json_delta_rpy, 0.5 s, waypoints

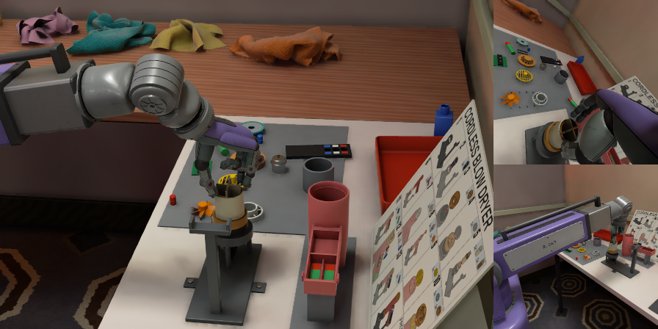R 665 155 146, 2 -1 -100, 61 79 1, 42, tips 15 18 122, 23 74 123, 6 74 123, -8 29 68, -18 31 61. Base. Camera 1076 -865 795, -31 82 -49, 94 33 -4

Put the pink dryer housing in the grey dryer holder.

{"arm": {"grip": 0.57, "thumb": {"thumb_x": 0.0, "thumb_y": -4.8, "thumb_z": 0.0}, "index": {"index_x": 0.0, "index_y": 6.2, "index_z": 0.0}, "middle": {"middle_x": 0.0, "middle_y": 7.0, "middle_z": 0.0}, "ring": {"ring_x": -0.1, "ring_y": 2.6, "ring_z": 9.3}, "little": {"little_x": -0.2, "little_y": 1.9, "little_z": 9.5}}, "base": {"forward": 0.0, "left": 0.1, "turn_left": 0.0}}
